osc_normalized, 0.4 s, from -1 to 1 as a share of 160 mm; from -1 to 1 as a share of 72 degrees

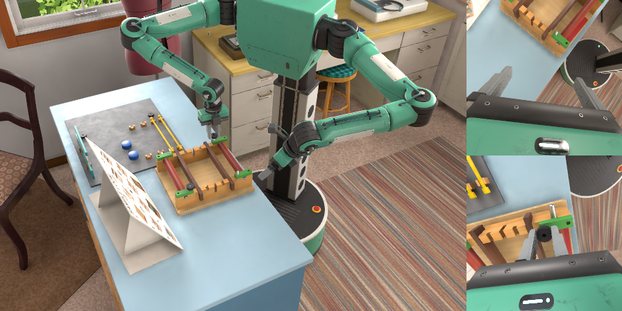R 410 -96 123, 0 0 -100, -81 59 0, 25. L 562 245 236, -2 -53 -85, -100 4 1, 110. Base. Camera 1602 760 1267, -64 -41 -65, -54 84 0

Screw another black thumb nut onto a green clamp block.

[0.008, 0.006, -0.010, 0.000, 0.000, 0.000, 1.00, 0.000, 0.000, 0.000, 0.000, 0.000, 0.000, -1.00, 0.000, 0.000, 0.000]
